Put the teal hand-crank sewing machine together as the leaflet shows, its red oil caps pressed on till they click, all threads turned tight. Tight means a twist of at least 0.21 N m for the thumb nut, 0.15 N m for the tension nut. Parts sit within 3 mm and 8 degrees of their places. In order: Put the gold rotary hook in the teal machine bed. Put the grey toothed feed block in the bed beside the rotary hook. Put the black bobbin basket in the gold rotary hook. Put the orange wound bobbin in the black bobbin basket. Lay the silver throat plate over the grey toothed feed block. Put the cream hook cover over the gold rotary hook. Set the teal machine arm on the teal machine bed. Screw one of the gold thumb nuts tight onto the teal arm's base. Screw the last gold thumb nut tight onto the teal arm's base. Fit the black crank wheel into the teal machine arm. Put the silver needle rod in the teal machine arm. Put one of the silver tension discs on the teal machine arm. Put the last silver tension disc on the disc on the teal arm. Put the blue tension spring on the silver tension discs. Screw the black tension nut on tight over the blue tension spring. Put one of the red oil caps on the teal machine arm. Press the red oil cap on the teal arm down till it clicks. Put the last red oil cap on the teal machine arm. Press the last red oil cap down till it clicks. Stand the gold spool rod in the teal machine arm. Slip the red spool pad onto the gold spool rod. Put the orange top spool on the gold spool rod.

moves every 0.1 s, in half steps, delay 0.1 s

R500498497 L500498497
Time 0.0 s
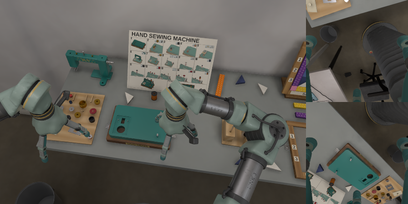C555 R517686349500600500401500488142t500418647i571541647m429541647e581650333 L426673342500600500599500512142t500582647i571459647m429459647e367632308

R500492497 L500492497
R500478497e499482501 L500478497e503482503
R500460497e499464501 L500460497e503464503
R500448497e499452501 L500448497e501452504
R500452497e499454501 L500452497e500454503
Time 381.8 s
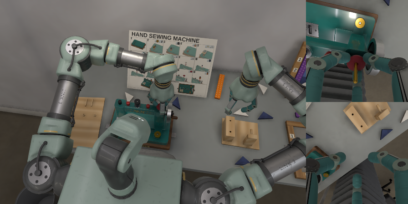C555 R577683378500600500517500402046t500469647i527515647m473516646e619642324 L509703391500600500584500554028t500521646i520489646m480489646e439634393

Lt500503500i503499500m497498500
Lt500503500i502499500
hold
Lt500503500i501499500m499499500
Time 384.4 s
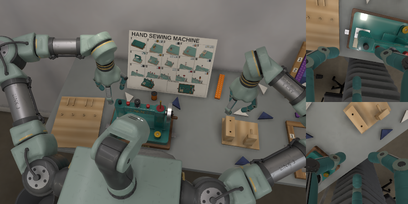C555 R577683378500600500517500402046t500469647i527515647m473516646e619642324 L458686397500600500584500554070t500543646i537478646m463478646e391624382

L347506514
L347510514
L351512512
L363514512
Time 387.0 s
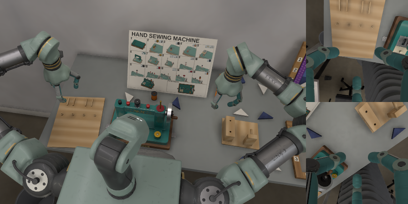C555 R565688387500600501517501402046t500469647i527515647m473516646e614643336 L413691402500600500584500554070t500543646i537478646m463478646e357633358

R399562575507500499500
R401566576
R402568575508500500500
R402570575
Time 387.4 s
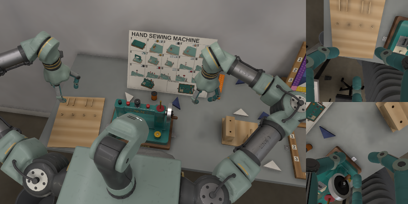C555 R549698400501600504517504402046t500469647i527515647m473516646e603648351 L413691402500600500584500554070t500543646i537478646m463478646e357633358

R402570575508502500500
R404570573
R404572573508500500500
R405572572
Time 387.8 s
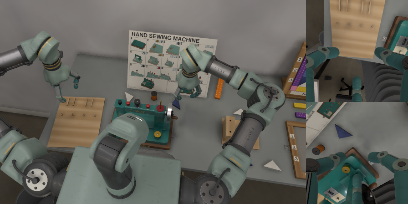C555 R534709412501600507517507402046t500469647i527515647m473516646e590654364 L413691402500600500584500554070t500543646i537478646m463478646e357633358

R405574572508500500500
R405572572
R408574572507500499500e385560546
R409572570507500499500e385556538
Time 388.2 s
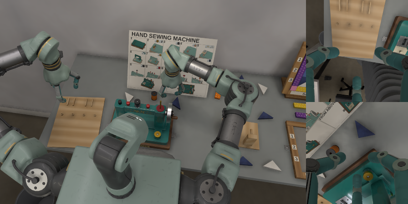C555 R519721424502599510517510402046t500469647i527515647m473516646e575662373 L413691402500600500584500554070t500543646i537478646m463478646e357633358

R418566562
R431556552506500500500
R450542538
R467530524
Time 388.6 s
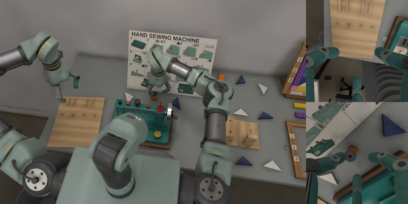C555 R506731435502599512517512402046t500469647i527515647m473516646e558669379 L413691402500600500584500554070t500543646i537478646m463478646e357633358

R483516511
R493506504
hold
hold
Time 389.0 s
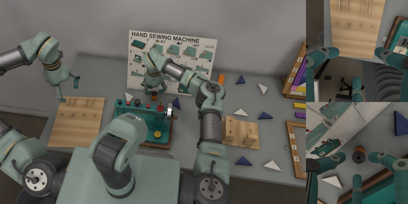C555 R503735437502599513517512402046t500469647i527515647m473516646e552672380 L413691402500600500584500554070t500543646i537478646m463478646e357633358

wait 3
R504496496
hold
R506496497
hold
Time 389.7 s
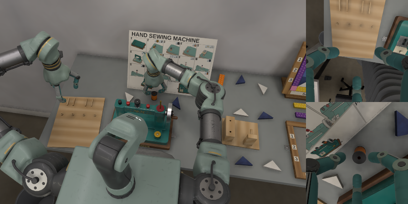C555 R503735437502599513517513402046t500469647i527515647m473516646e552672380 L413691402500600500584500554070t500543646i537478646m463478646e357633358

hold
hold
R501506496
R503516494501500501500
R503532494
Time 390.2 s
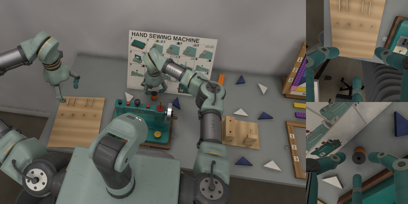C555 R503735437502599513517513402046t500469647i527515647m473516646e552672380 L413691402500600500584500554070t500543646i537478646m463478646e357633358

R503542494
R501542496
R501534496
R501526496
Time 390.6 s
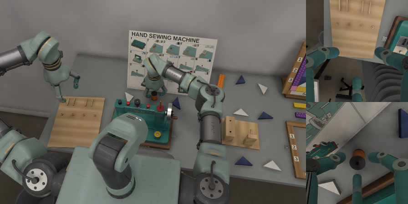C555 R503741437502599514517513402046t500469647i527515647m473516646e552676379 L413691402500600500584500554070t500543646i537478646m463478646e357633358

R501518496t500505500i496498500m503498500
R503512497t500512500i490494500m509494500
R503508497t500512500i490494500
Rt500506500i494496500m509494500
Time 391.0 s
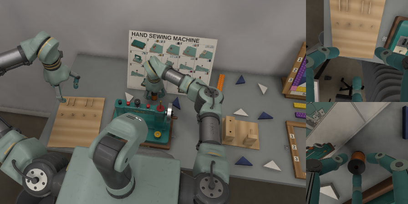C555 R503745437502599514517513402034t500476647i522513647m477513646e552678379 L413691402500600500584500554070t500543646i537478646m463478646e357633358

Rt500504500i495497500m504498500
Rt500504498i496498498m503499499
Rt500509496i490495495m508496496
Rt500513494i484492492m513493493
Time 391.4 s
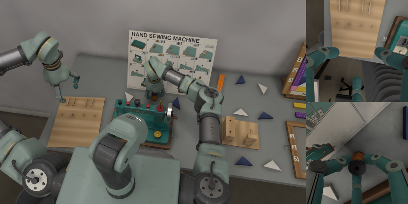C555 R503745437502599514517513402026t500480647i519510647m481511647e552678378 L413691402500600500584500554070t500543646i537478646m463478646e357633358

Ri484491491m514492492
hold
hold
R500490497i485491492
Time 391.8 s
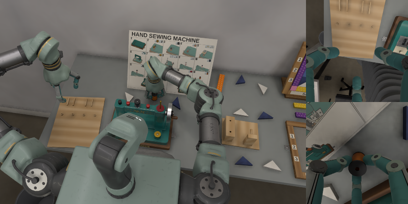C555 R503745437502599514517513402024t500481646i518510646m482510646e552679378 L413691402500600500584500554070t500543646i537478646m463478646e357633358

R500482497m514493494
R501468496
R501454490501496501500
R506432480503490500500
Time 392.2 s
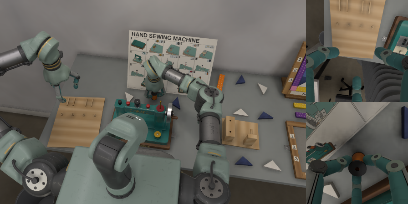C555 R503743437502599514517513402024t500481646i518510646m482510646e552678379 L413691402500600500584500554070t500543646i537478646m463478646e357633358

R506408469500482500500
R509388452500476500500
R510374439500472500500
R512368426500468500500e555422490
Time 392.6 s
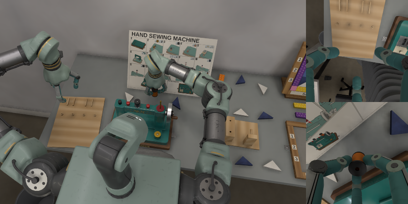C555 R504729432500599515526514404024t500481646i518510646m482510646e557670379 L413691402500600500584500554070t500543646i537478646m463478646e357633358

R512366421500466500500e554424486
R512368415499466499500
R513370411497468500500m514494493
R513374408499468499500
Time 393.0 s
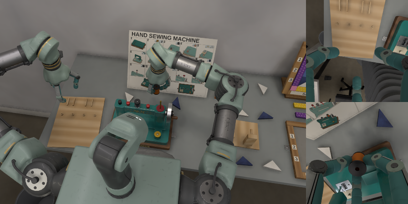C555 R505709420498599515542514411024t500481646i518510646m482510646e566657377 L413691402500600500584500554070t500543646i537478646m463478646e357633358

R514376404499468501500
R514380401500466500500
R514384398499468501500
R514398404499470499500
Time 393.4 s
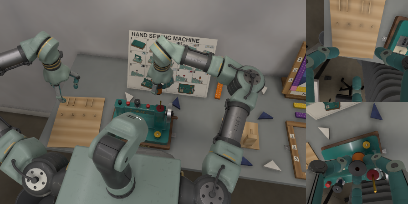C555 R507690406495599514557514419024t500481646i518510646m482510646e573644373 L413691402500600500584500554070t500543646i537478646m463478646e357633358

R513416411499474499500
R512442429499482499500
R507468448
R506484469
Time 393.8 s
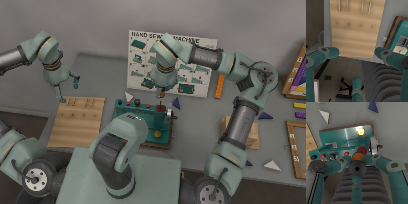C555 R508677392494599513568514428024t500481646i518510646m482510646e578634368 L413691401500600500584500554070t500543646i537478646m463478646e357633358

hold
hold
R501498496
hold
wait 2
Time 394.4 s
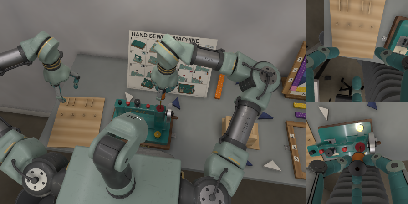C555 R509676390494599513568513428024t500481646i518510646m482510646e579634367 L413691402500600500584500554070t500543646i537478646m463478646e357633358

R500506497
R499516499
R499526499
R500534500499500499500
R501532499
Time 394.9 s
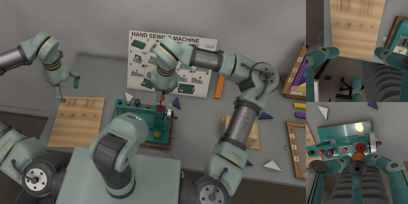C555 R508679390494599513568513428024t500481646i518510646m482510646e579635368 L413691402500600500584500554070t500543646i537478646m463478646e357633358

R501528499
R501520499
R503516497
hold
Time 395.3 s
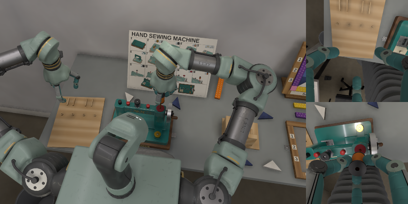C555 R508684391495599512568512428024t500481646i518510646m482510646e579638369 L413691402500600500584500554070t500543646i537478646m463478646e357633358

hold
hold
hold
R500506497
R500516497
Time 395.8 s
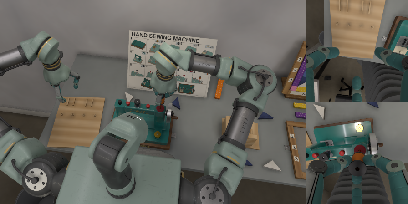C555 R508685391495599512568512428024t500481646i518510646m482510646e579639369 L413691402500600500584500554070t500543646i537478646m463478646e357633358

R501534496
R503546497
R503552497m515495493e503544506
R503548497e503546506
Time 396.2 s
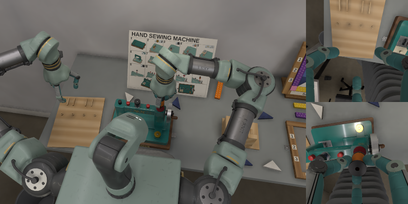C555 R508690391495599512568512428024t500481646i518510646m482510646e579642369 L413691402500600500584500554070t500543646i537478646m463478646e357633358

R500538497e501534504
R501524496t500508497i489493495m511495495e500522503
Rt500503499i496498499m504498499
Rt500499500i500501500m499500500
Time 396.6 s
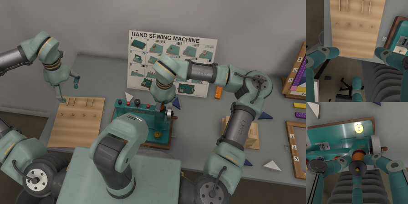C555 R508696391495599512568512428024t500482646i519510647m482511646e579647370 L413691402500600500584500554070t500543646i537478646m463478646e357633358

Rt500498500i501501500m498501500
Rt500497500i502501500m497501500
Rt500496500i503502500m497502500
hold
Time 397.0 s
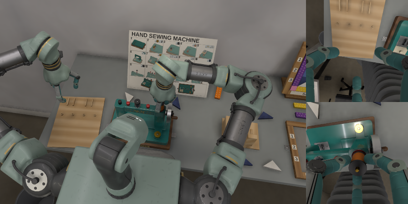C555 R508697391495599512568512428029t500479647i521511647m480512646e579648370 L413691402500600500584500554070t500543646i537478646m463478646e357633358

Rt500497500m499500500
Rt500498500m499500500
Rt500498500
hold
R501498499
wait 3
